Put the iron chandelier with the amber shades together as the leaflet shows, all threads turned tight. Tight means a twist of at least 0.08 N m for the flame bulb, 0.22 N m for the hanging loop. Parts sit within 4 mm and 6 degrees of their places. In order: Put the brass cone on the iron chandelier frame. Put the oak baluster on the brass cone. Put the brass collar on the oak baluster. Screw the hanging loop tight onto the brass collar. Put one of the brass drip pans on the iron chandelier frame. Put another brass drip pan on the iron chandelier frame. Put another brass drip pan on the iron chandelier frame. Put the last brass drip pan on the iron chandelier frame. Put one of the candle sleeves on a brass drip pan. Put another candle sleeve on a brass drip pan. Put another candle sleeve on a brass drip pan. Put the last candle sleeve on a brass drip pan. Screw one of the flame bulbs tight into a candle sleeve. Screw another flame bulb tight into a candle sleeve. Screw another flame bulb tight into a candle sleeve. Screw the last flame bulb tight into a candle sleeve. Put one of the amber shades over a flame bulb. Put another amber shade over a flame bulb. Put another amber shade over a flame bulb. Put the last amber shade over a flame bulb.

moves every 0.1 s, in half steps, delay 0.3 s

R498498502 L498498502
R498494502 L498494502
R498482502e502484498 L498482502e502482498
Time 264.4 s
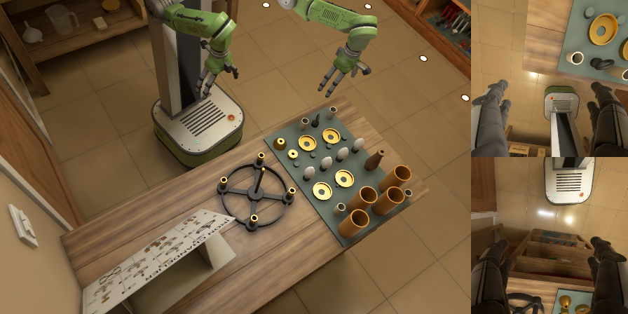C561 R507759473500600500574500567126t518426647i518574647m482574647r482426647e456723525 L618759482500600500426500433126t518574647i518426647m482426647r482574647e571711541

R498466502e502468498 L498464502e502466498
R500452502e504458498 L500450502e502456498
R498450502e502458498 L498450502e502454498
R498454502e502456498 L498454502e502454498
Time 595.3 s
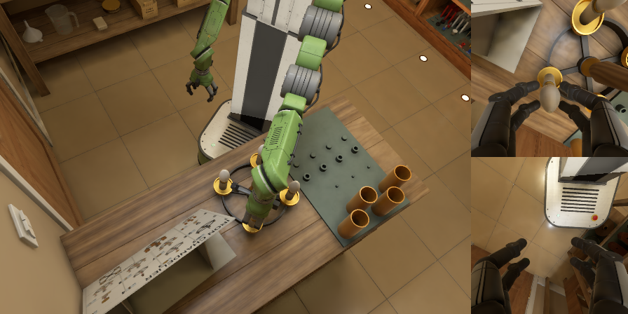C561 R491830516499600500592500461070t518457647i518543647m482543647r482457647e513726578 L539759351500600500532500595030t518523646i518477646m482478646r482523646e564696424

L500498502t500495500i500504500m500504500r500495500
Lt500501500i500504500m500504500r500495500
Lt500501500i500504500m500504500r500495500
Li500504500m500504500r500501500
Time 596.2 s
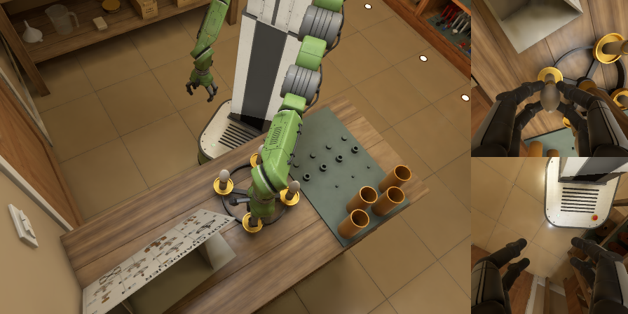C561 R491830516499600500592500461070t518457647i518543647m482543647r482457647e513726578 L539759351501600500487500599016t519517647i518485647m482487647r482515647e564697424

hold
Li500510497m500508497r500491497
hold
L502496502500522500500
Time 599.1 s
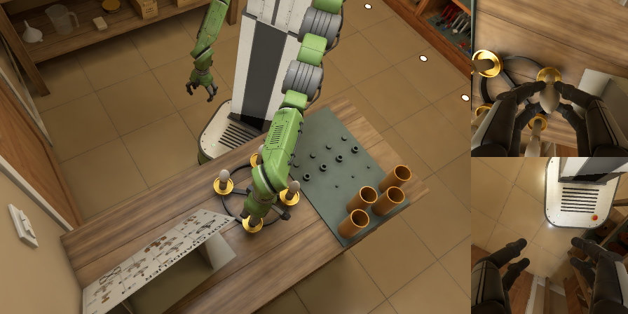C561 R491830516500600500592500461070t518457647i518543647m482543647r482457647e513726578 L539760351500600500429500429011t519513646i518487646m482488646r482512646e564692424

L502496502500602500500
L502496502500604500500
L502496502500604500500
L502496502500602500500
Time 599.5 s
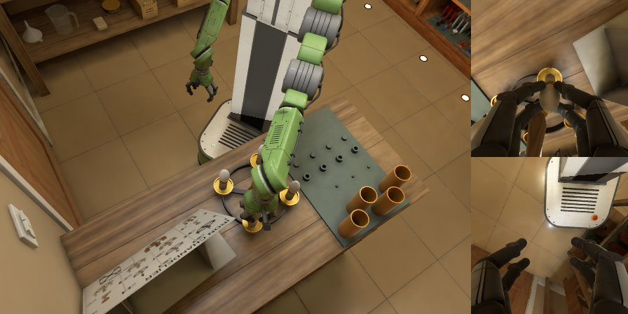C561 R491830516500600500592500461070t518457647i518543647m482543647r482457647e513726578 L539760351501600501400501499011t519513646i518487646m482488646r482512646e564691424

L502496502500580500500t500497499i500507498m500506498r500493498
L502496504500542500500t500499500i500501500m500500501r500499500
Lt500501500i500499500m500499500r500501500
L500496502500500502500t500502500i500499500m500498500r500501500
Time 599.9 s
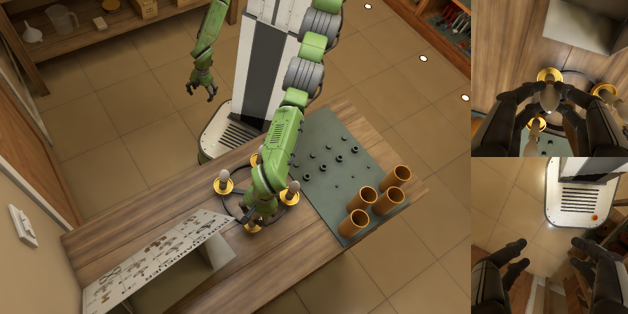C561 R491830516500600500592500461070t518457647i518543647m482543647r482457647e513726578 L539760351501600500427500569011t519513646i518487646m482488646r482512646e563689424

L500496502500474502500i500498499m500498499r500502499
L502496502498434500500t500503499i500497499m500497499r500503499
L500498502498406500500t499508500i500492500m500491500r500509500
L500498504500398500500t499508500r500510500
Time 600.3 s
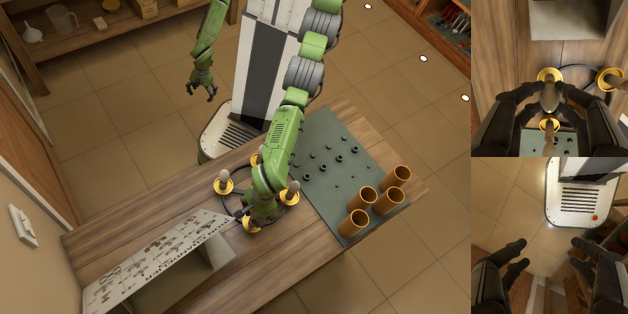C561 R491830516500600500592500461070t518457647i518543647m482543647r482457647e513726578 L539760351500600500441500581014t519515646i518485646m482487646r482514647e564688424

L500498504500396500500t499505501i500495501m500494501r500509500
L500500502500396500500t500501500r500503500
L500500502500396500500t500499500
L502498502500396500500r500498500
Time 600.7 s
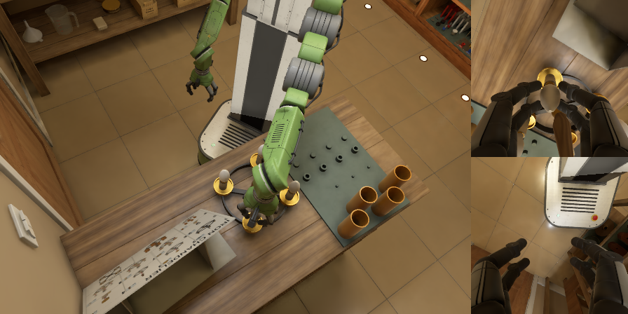C561 R491830516499600500592500461070t518457647i518543647m482543647r482457647e513726578 L539759351500600500406500533028t518523646i518479646m482480646r482521646e564690424

L502498504500398500500
L500498504500398500500
L500498504500396500500
L500498502500396500500
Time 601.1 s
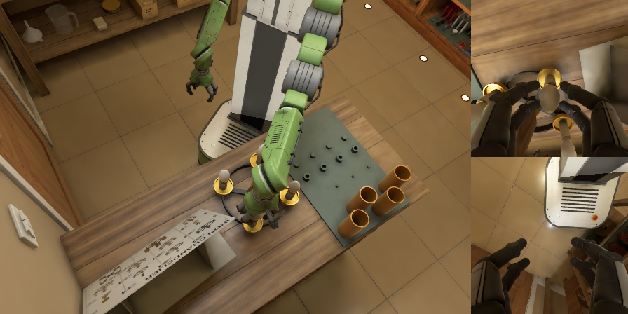C561 R491830516499600500592500461070t518457647i518543647m482543647r482457647e513726578 L539760351500600500410500457030t518523646i518477647m482477646r482524646e564692424

L500498500500396500500
L500500502500398500500
L502498504500398500500
L502498504500396500500
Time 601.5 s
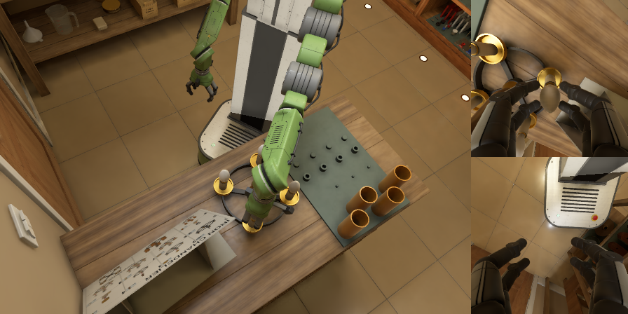C561 R491830516499600500592500461070t518457647i518543647m482543647r482457647e513726578 L539760351500600500465500406030t518523646i518477647m482477646r482523646e564694424

L500498502500396500500
L500496502500398500500
L500498502500398500500
L502500502500396500500
